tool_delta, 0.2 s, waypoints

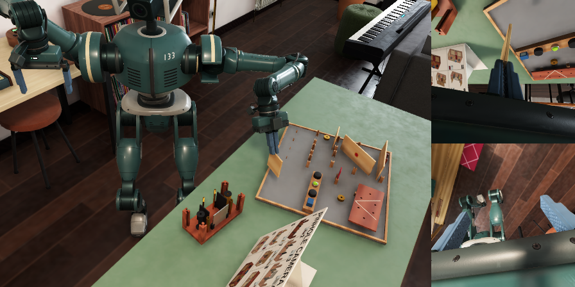R -429 581 867, 0 100 0, -100 0 -10, 110. L 247 793 897, 22 87 -45, 90 0 44, 3. Base. Camera 976, 5 65 76, 100 -7 0

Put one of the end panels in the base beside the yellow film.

R500500500 L497445498492500484497 B500500500
